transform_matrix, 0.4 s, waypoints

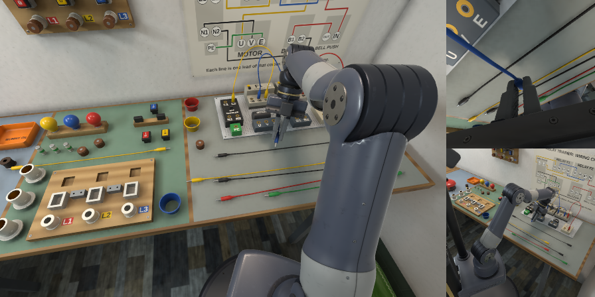R 472 162 64, -46 -3 -89, 7 -100 0, 10. Base. Head 20 52. Camera 12 180 545, 58 21 -79, 34 -94 0
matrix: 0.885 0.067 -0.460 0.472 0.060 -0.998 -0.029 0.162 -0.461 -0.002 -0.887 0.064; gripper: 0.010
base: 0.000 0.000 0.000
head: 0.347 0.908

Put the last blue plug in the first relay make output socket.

matrix: 0.978 0.156 -0.142 0.499 0.154 -0.988 -0.023 0.169 -0.144 0.001 -0.990 0.144; gripper: 0.000
head: 0.335 0.908
